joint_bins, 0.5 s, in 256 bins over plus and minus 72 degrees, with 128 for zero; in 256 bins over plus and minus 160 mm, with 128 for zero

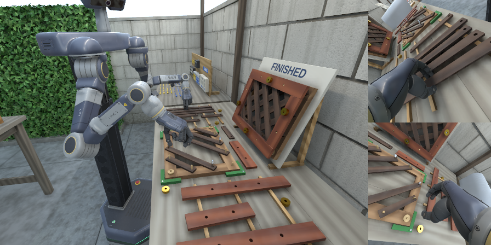R joints 77 38 -66 118 43 -89 3, 438 -285 172, 0 1 -100, 99 17 0, 41, tips 15 19 125, 24 74 125, 6 75 125, -10 40 66, -22 39 59. L joints 102 51 -81 73 87 -94 -101, 306 460 27, 0 0 -100, -33 94 0, 26, tips 15 -26 124, 23 -67 126, 6 -67 125, -10 -41 58, -21 -40 53. Torso joints 632. Base. Camera 599 -843 536, -21 88 -43, 98 21 -4

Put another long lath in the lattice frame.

128 128 128 128 128 128 128 108 128 128 128 128 128 128 128 128 128 128 128 128 128 128 128 128 136 133 147 136 120 146 29 128 128 128 128 128 128 128 128 128 128 128 128 128 128 128 129 128 128 128
